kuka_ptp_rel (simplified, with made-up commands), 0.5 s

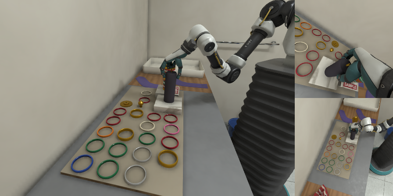R joints 24 12 107 -17 -104 42, 484 -365 197, 1 0 -100, 62 -79 0, 53, tips 14 11 124, 24 79 126, 6 80 126, -10 41 60, -21 41 54. Torso joints 392. Base. Camera 982 186 438, -49 -75 -45, -84 54 2

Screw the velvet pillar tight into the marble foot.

PTP_REL {A1 -8.67, A2 22.34, A3 9.08, A4 45.44, A5 14.22, A6 -23.85}
GRIP(66.0)
SET_thumb({thumb_x 0.0, thumb_y -5.6, thumb_z 0.1})
SET_index({index_x 0.3, index_y 9.6, index_z 0.1})
SET_middle({middle_x 0.0, middle_y 8.5, middle_z -0.2})
SET_ring({ring_x 0.9, ring_y -0.9, ring_z 3.5})
SET_little({little_x -0.3, little_y -0.2, little_z 3.0})
